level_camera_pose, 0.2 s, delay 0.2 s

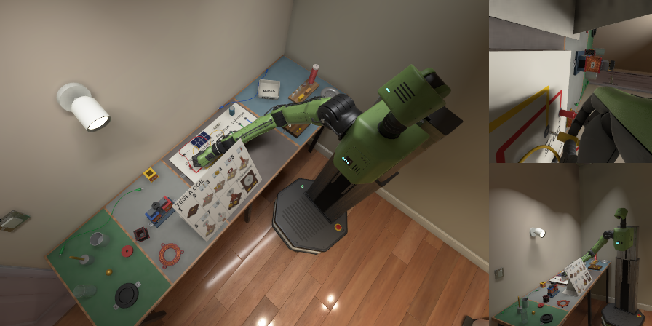R -250 1182 600, -75 53 39, -46 0 -89, 1, tips 18 35 106, 19 55 108, 7 45 63, -10 44 56. Base. Camera 1238, 1 90 44, 100 -1 0
R438795400425553539454500411001t500500500i500500500m500500500r500500500 B500500500

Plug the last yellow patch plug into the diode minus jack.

R437796400425553539454500411000t501510495i502490495
